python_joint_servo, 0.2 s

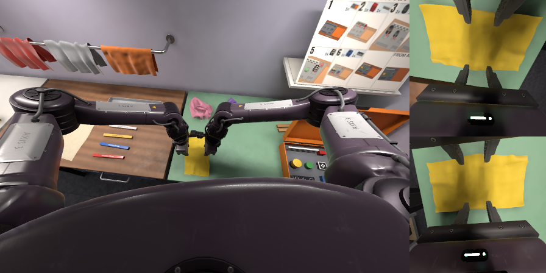R joints 70 31 -104 101 -57 -17 71, 392 -41 45, 1 20 -98, 99 -11 -1, 40. L joints 80 23 -115 97 -59 -11 65, 403 60 43, -1 -7 -100, -99 11 0, 40. Torso joints 797. Base. Head -6 62. Camera 121 -6 709, 47 -5 -88, -10 -99 0
right.servo_j([1.229, 0.534, -1.821, 1.756, -0.994, -0.300, 1.232])
right.gripper.move(0.040)
left.servo_j([1.393, 0.408, -2.002, 1.690, -1.024, -0.195, 1.138])
left.gripper.move(0.040)
torso.move(0.797)
base.move(0.000, 0.000, 0.000)
head.move(-0.101, 1.079)

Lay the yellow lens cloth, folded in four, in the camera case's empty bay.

right.servo_j([1.189, 0.517, -1.845, 1.699, -0.941, -0.312, 1.184])
left.servo_j([1.343, 0.410, -2.018, 1.645, -0.955, -0.211, 1.085])
